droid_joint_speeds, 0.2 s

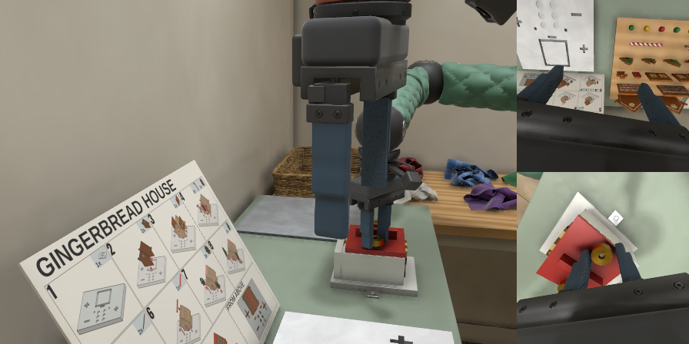R joints 93 20 -95 113 -90 85 -63, 609 113 100, 0 0 -100, 41 91 0, 37. L joints 29 105 -12 114 109 -100 21, 519 632 348, 0 0 -100, 0 100 0, 110. Torso joints 622. Base. Camera 436 968 453, 42 -87 -25, -90 -43 -2

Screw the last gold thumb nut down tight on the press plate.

[-0.02, 0.00, 0.03, 0.00, -0.01, 0.03, -2.01, 0.66, -0.01, 0.00, 0.01, 0.00, 0.00, 0.00, 0.00, 0.00, -0.001, 0.000, 0.000, 0.00]
